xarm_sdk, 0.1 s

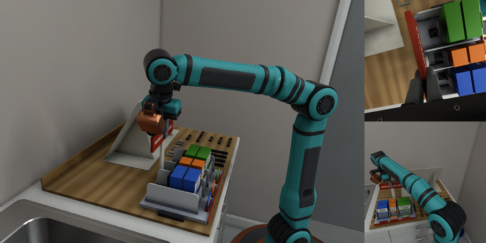R 610 118 207, -6 -20 -98, -96 28 0, 7. Base. Camera 560 901 554, -1 -93 -36, -100 -1 6
arm.set_servo_cartesian([610.4, 117.5, 207.3, -179.9, -12.0, -106.5])
arm.set_gripper_position(56)
base.move(0.0, 0.0, 0.0)

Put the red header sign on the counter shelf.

arm.set_servo_cartesian([610.2, 117.4, 189.1, -179.9, -11.9, -106.5])
arm.set_gripper_position(0)
base.move(0.1, 0.1, 0.0)
